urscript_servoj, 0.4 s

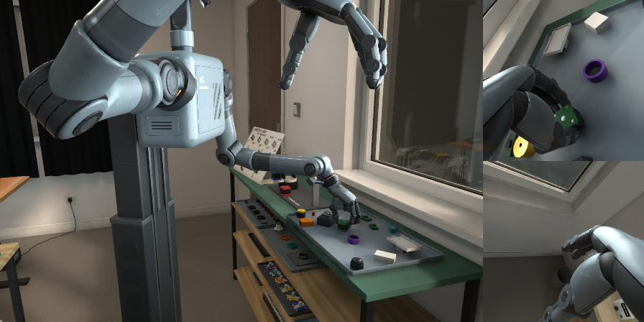R joints -1 81 40 103 -102 95 -165, 457 -441 523, 0 0 -100, 98 -18 0, 96, tips 17 -13 122, 29 106 123, 6 107 125, -18 107 121. L joints -4 26 -14 101 26 -53 -4, 515 266 39, 0 0 -100, -94 34 0, 27, tips 17 -25 123, 25 -69 125, 6 -69 125, -13 -40 64. Torso joints 807. Base. Camera 465 -928 515, -25 94 -21, 97 26 -2
servoj([-0.0089, 1.4156, 0.7056, 1.7955, -1.7834, 1.6585, -2.8831]) # right
rq_move(0) # right
set_thumb([0.017, -0.013, 0.122]) # right
set_index([0.029, 0.106, 0.123]) # right
set_middle([0.006, 0.107, 0.125]) # right
set_ring([-0.018, 0.107, 0.121]) # right
servoj([-0.0780, 0.4479, -0.2521, 1.7642, 0.4513, -0.9266, -0.0712]) # left
rq_move(184) # left
set_thumb([0.017, -0.025, 0.123]) # left
set_index([0.025, -0.069, 0.125]) # left
set_middle([0.006, -0.069, 0.125]) # left
set_ring([-0.013, -0.040, 0.064]) # left
set_torso([0.807])
set_base([0.000, 0.000, 0.0000])

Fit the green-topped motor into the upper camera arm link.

servoj([-0.0090, 1.4156, 0.7060, 1.7964, -1.7834, 1.6589, -2.8826]) # right
servoj([-0.0808, 0.5191, -0.1574, 1.9846, 0.5057, -1.1357, -0.0001]) # left
rq_move(223) # left
set_thumb([0.021, -0.058, 0.111]) # left
set_index([0.023, -0.050, 0.119]) # left
set_middle([0.006, -0.052, 0.118]) # left
set_ring([-0.013, -0.040, 0.060]) # left
set_base([0.000, 0.000, 0.0001])
